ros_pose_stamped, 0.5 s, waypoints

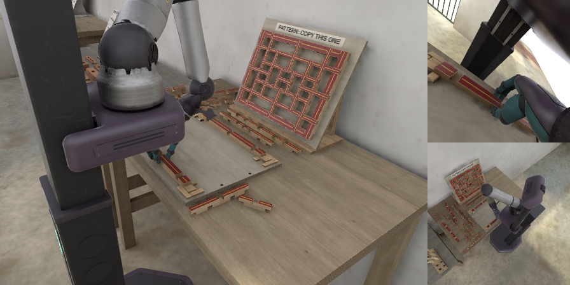R 167 101 851, -15 3 -99, -99 1 15, 18, tips 15 29 124, 24 62 125, 6 62 125, -10 43 56, -22 42 51. Base. Camera -179 -649 1377, 50 71 -50, 82 -57 3
pose: {position: {x: 0.1665, y: 0.1010, z: 0.8505}, orientation: {x: 0.700, y: -0.710, z: -0.066, w: 0.043}}
gripper: {position: 0.0185}
thumb: {thumb_x: 0.0152, thumb_y: 0.0287, thumb_z: 0.1241}
index: {index_x: 0.0240, index_y: 0.0618, index_z: 0.1253}
middle: {middle_x: 0.0059, middle_y: 0.0624, middle_z: 0.1249}
ring: {ring_x: -0.0099, ring_y: 0.0431, ring_z: 0.0556}
little: {little_x: -0.0218, little_y: 0.0417, little_z: 0.0507}
base: {forward: 0.0000, left: 0.0000, turn_left: 0.000}

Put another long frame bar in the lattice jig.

pose: {position: {x: 0.1663, y: 0.1010, z: 0.8502}, orientation: {x: 0.700, y: -0.710, z: -0.066, w: 0.043}}
gripper: {position: 0.0323}
thumb: {thumb_x: 0.0151, thumb_y: 0.0221, thumb_z: 0.1242}
index: {index_x: 0.0239, index_y: 0.0708, index_z: 0.1255}
middle: {middle_x: 0.0062, middle_y: 0.0703, middle_z: 0.1251}
ring: {ring_x: -0.0099, ring_y: 0.0411, ring_z: 0.0596}
little: {little_x: -0.0218, little_y: 0.0407, little_z: 0.0547}
base: {forward: -0.0001, left: -0.0001, turn_left: 0.000}
